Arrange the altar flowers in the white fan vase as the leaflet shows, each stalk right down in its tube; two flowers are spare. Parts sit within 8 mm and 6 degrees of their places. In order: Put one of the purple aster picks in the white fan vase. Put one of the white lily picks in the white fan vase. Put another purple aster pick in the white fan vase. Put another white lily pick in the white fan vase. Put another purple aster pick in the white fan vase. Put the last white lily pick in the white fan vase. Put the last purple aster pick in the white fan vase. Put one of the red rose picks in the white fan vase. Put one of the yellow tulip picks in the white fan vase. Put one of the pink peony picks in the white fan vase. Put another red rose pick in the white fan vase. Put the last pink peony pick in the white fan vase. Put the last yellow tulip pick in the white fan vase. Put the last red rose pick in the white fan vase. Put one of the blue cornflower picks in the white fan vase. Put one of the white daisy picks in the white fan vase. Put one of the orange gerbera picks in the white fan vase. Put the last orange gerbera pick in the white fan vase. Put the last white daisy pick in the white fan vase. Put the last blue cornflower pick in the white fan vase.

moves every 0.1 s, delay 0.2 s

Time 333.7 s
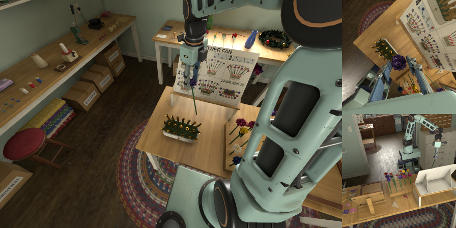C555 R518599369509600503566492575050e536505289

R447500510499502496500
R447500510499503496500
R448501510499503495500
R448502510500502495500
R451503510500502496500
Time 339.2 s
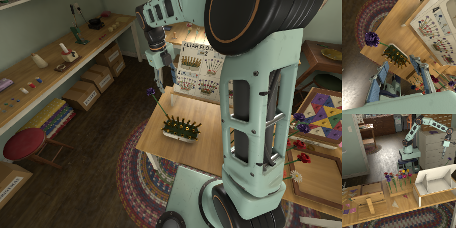C555 R503605368518598498576487564073e528509295

R550501487500502503500
R550502487500502502500
R551502486501502503500
R551501486501501503500
R550501486500502503500
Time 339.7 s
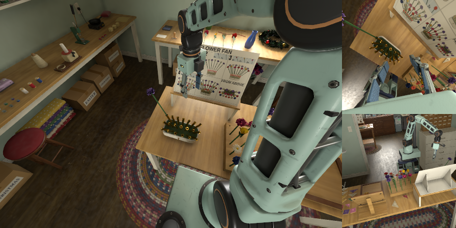C555 R531607360512599500579491561073e540502282

R550502487500502503500
R550503486501502503500
R550502486501502502500
R551502486501502502500
R550502487501502503500
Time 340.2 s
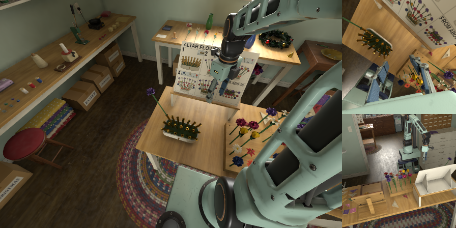C555 R559608353506600501581495558073e546499274

R550502486501502503500
R550502487501502503500
R550502487501502502500
R550502487501502502500
R550502487501502503500
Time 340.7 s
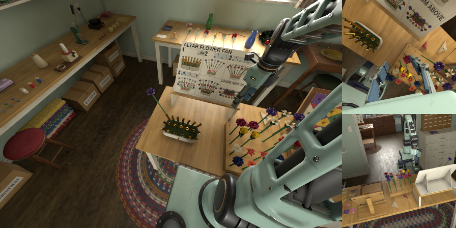C555 R587609345499600503583499555073e553500273

R550502486501502503500
R550502486501502502500
R549502487501502502500
R548503487501502503500
R542506489501501502500
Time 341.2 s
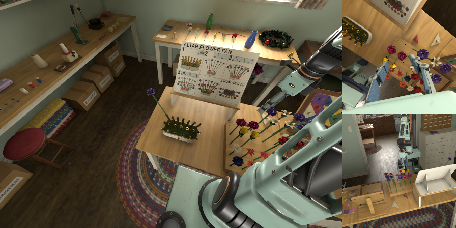C555 R612610339494600505585502552073e561502276

R533508491501501501500
R519508495
R509507497
R503504499500500500500
R500503500
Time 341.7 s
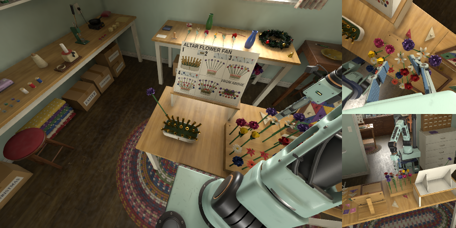C555 R630613334491599506586505551073e573507280

hold
hold
hold
hold
R500503500
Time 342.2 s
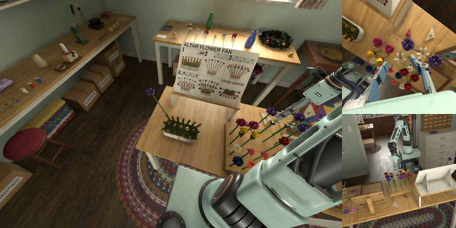C555 R630614334490599506586505551073e574508280

R500507500
R500514499
R499521499
R499524500e504505509
R499523500
R499520500
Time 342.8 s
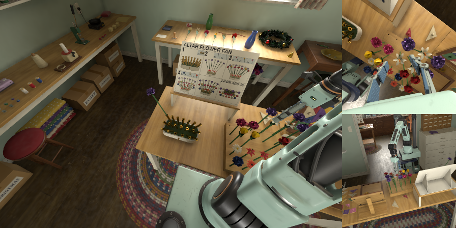C555 R630622334490599506586505551073e576510283

R500515499
R500509499
R500504500
hold
R500501500
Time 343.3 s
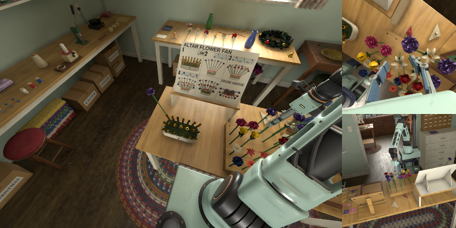C555 R630630333490599506586505551073e578512285

R500500500500500500472
hold
R500500500
hold
hold
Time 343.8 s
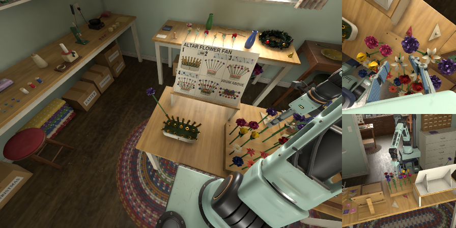C555 R630630334490599506586505551058e578512285

hold
R500500500500500500493
R500500500500500500504
hold
hold
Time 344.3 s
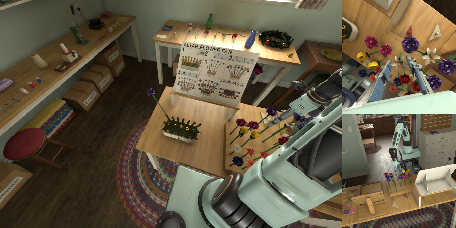C555 R630630334490599506586505551050e578512285

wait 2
R500499500
R500496500
R500487500
R501478500
R502468500
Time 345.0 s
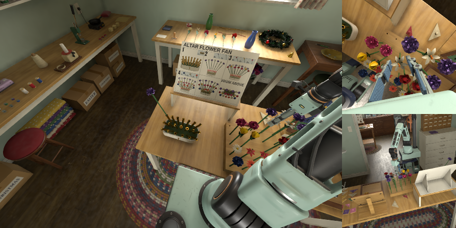C555 R630628333490599506586505551050e577511284

R502460501500499500500
R502453501
R502449501500499500500
R502448501
R502449501500498501500
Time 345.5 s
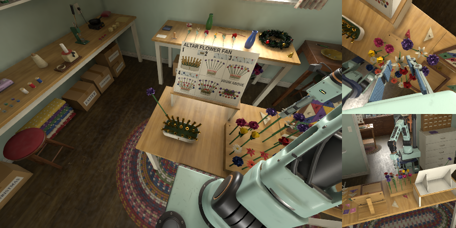C555 R631605334491599507585504552050e571506279

R501449501
R499452502
R491460504499498500500
R481470506
R468482509500498499500
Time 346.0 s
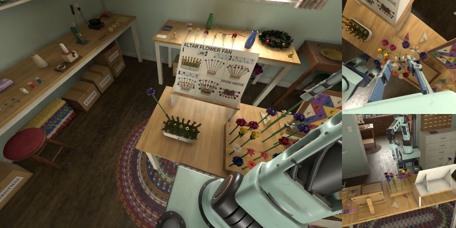C555 R629578335491599506584505554050e568504275

R457491511500498499500
R451497512499498499500
R449500513
R450500513499499500500
R449500513499498499500
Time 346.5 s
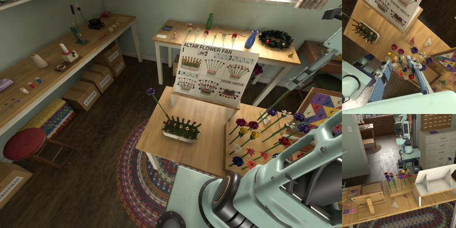C555 R606573341493600505582503557050e556499269

R449500513
R449501513500498499500
R450502513499498499500
R450504513499499498500
R450506514499499498500
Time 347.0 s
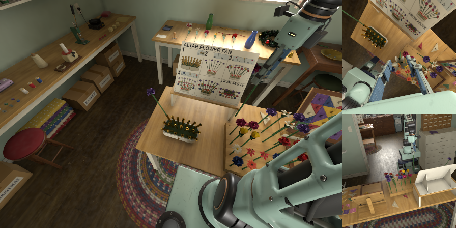C555 R578573348496600504581501559050e548497264

R450508513498498497500
R451509513498498497500
R451510514498499497500
R451509514499499497500
R451510514499498497500
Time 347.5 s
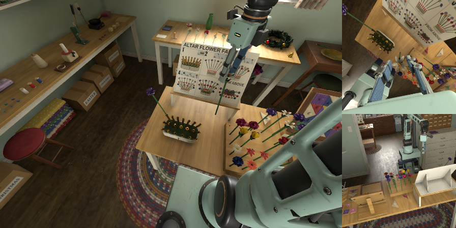C555 R550578355502600500579498561050e544498268

R451510513499498497500
R451510513498499496500
R451510513498499496500
R452511513499498497500
R451511513499498497500
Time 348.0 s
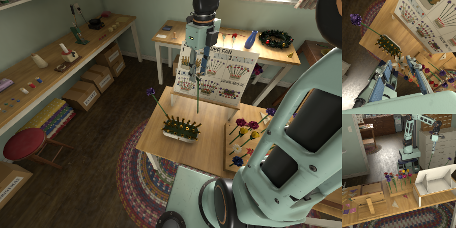C555 R523583362510599496577495563050e540502281

R451511513498498497500
R451511514498499497500
R451512514499499496500
R454513512499498496500
R459515510499498497500
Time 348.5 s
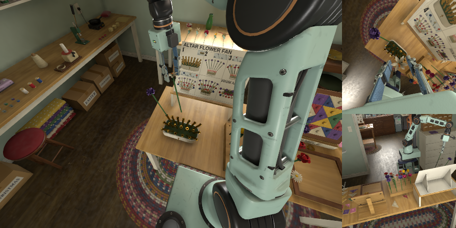C555 R496590370517598493575491565050e528512299

R472518507
R484519503500500499500
R494515500
R500511499
R502506499
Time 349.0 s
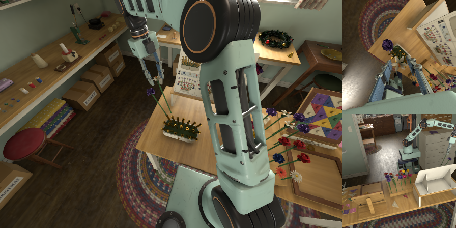C555 R482599373522597492574489567050e518521308

R501502500
hold
hold
R501500500
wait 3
R500501500
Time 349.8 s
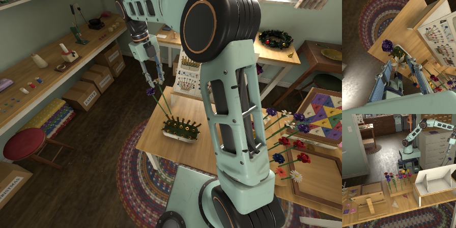C555 R482600372521597492574489567050e519521307

R501503500
R502507499
R504509499
R504510499
R504511499
R504513498
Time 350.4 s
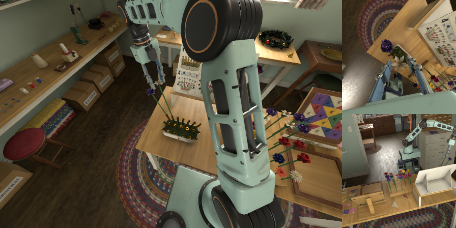C555 R484604372521597492574489567050e520520308

R504516497
R505518497
R505518497
R504515498
R503511498
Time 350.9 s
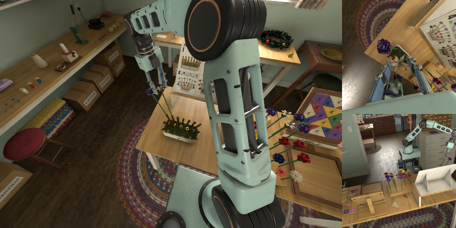C555 R486613371521597492574489567050e521520308

R502507499
R502506499
hold
hold
R502506499500500500518
hold
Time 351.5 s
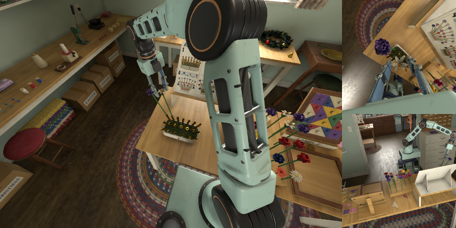C555 R487615371521597492574489567050e521520308

hold
hold
hold
hold
hold
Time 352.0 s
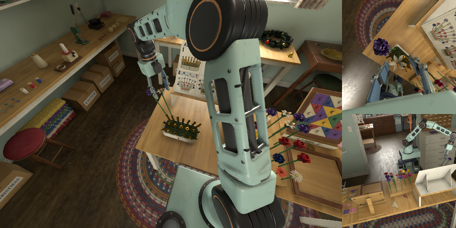C555 R487617370521597492574489567068e521520308

hold
R499497501
R498492502
R494481503
R492471504
R497466504
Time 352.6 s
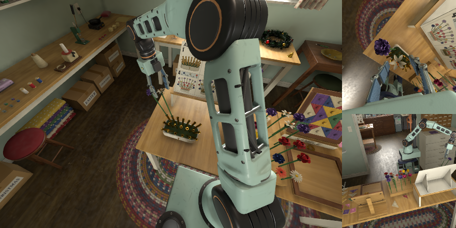C555 R487614371521597492574489567068e521520308

R505468503500499501504
R521479499500499502500
R537491496501500503500
R548499493501500503500
R552503492501499503500
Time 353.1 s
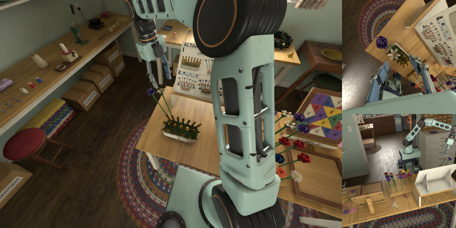C555 R494599371518598494573491567072e527514302

R552504492501499503500
R553504492501500503500
R553504491501500503500
R552505491501499503500
R553504492501499503500
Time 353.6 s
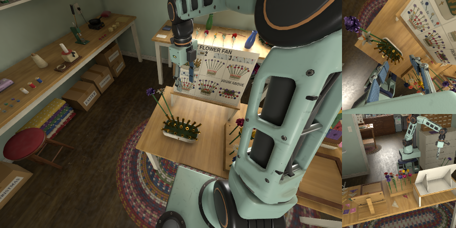C555 R523602367512599496573494568072e540505290

R554504492501500503500
R553505491501500503500
R552505491501499503500
R552504492501499503500
R553504493501500503500
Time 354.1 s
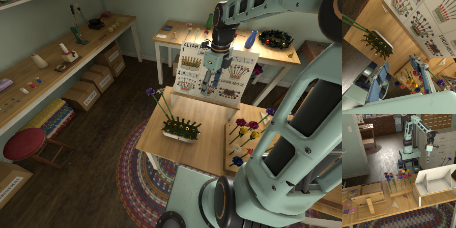C555 R553604362505600499572497569072e548502282

R553505492501500503500
R553505492501499503500
R553504492502499502500
R553504492502500503500
R553505491501500503500
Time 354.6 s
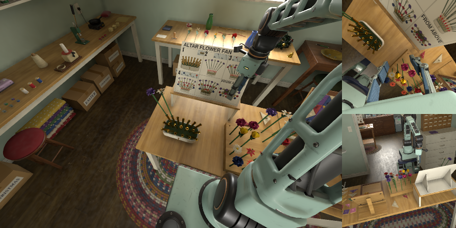C555 R582607358499600501571500570072e557503280

R553505492501500503500
R553505492501499503500
R554505491502499503500
R553505492502500502500
R551505492501500502500
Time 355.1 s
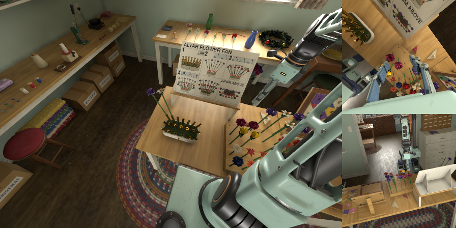C555 R612609353492600503570503571072e571508283

R544507493501499502500
R536509494501500502500
R521509497501500501500
R509509499
R503506500
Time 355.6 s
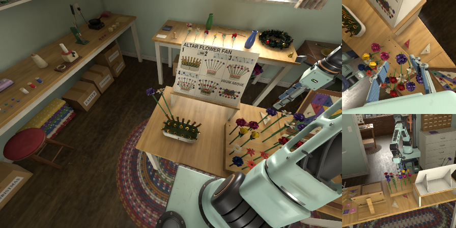C555 R633613350488599505570505571072e584516286

R501503500
hold
R499500500
hold
hold
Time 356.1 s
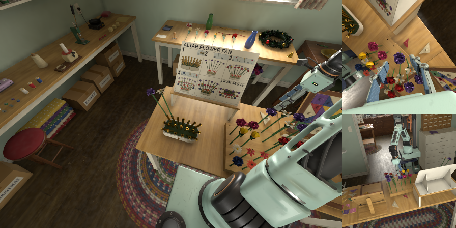C555 R634615350488599505570505571072e585516287

R500503500
R499507499
R499514499
R499520499
R498524499
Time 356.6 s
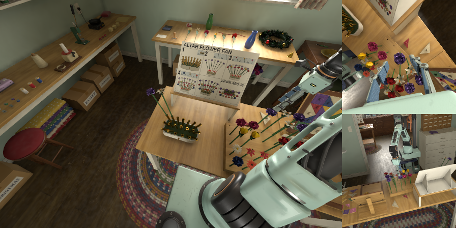C555 R634618350488599505570504571072e586517287

R498524499
R499520500
R500516500
R500510500
R500504500
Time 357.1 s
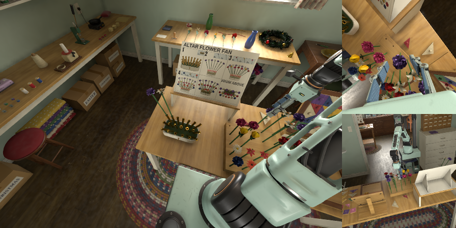C555 R633630349488599505570505571072e588520289

R499501500
R499500500500500500472
R500500500
hold
hold
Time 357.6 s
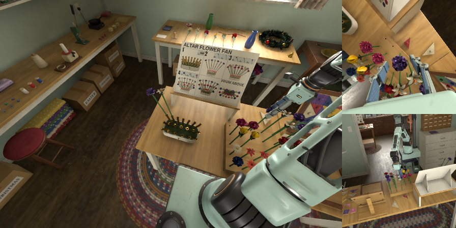C555 R633631349488599505570504571066e589520289

hold
hold
hold
hold
R500498500500500500490
R500495500
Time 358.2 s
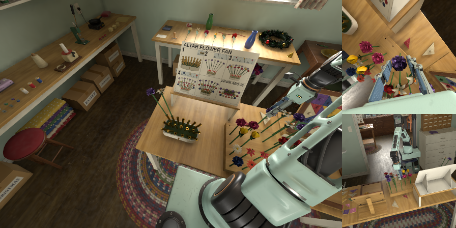C555 R633631349488599505570505571052e589520289

R500488500
R501480500
R502469501
R501460501
R497457503
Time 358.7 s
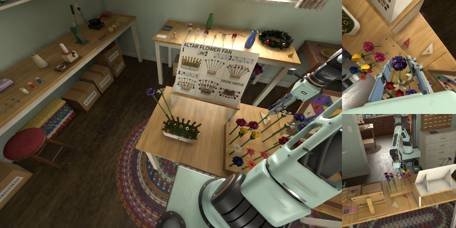C555 R634622349488599505570504571052e586518287

R492460505500501500500
R480472510
R469484515
R459493520499500499500
R455498521499501499500
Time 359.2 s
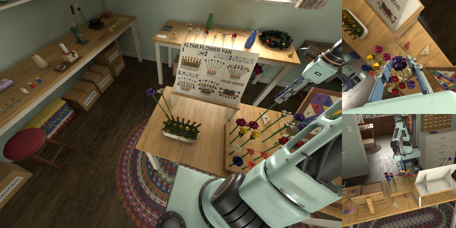C555 R625604354489599506571504571052e579512285

R452500522
R453500521
R454500522499501499500
R453500522
R452500522
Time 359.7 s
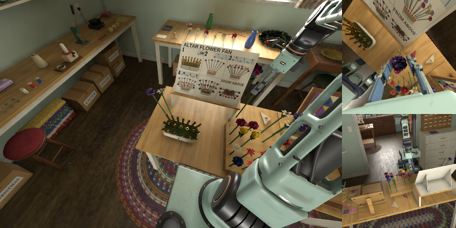C555 R600604366491599504572504569052e568509288

R452499519500500499500
R452498515
R451496510500501499500
R450493503499501498500
R450492497499500498500
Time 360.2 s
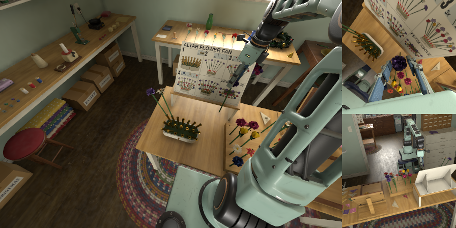C555 R575603374493600504572503569052e561508290

R449491495499500498500
R450491494498501498500
R449491494498501498500
R449492495499500497500
R449491495499500497500
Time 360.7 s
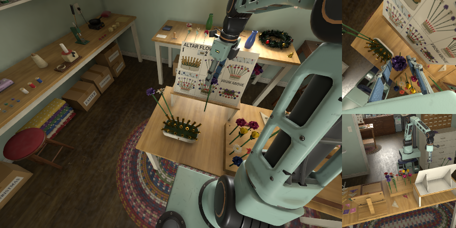C555 R545598372498600501574501568052e548504287

R450491495498501498500
R449492495498501498500
R450493495498500498500
R451494494499500498500
R456497494499501498500
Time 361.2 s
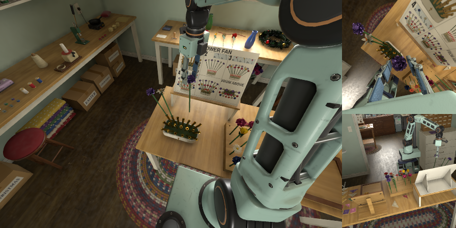C555 R516593369503600499574499567052e539505288

R468505495
R481511497
R493512498500500500500
R499510498
R500506499
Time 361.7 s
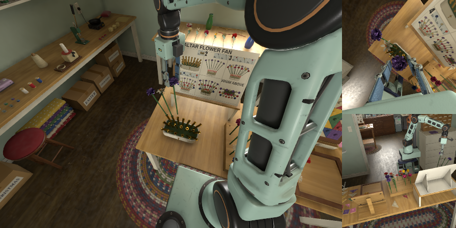C555 R501596367506600497575497566052e534506291

R501503500
hold
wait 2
R500501500
R500503500
R501506499
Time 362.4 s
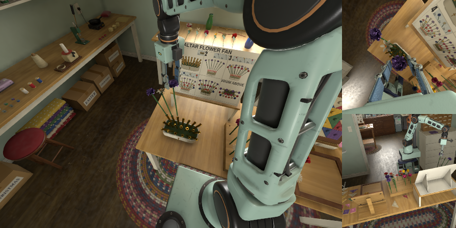C555 R501598367506600498575497566052e534507292

R502509499
R502511499
R502512499
R502514499
R503516499
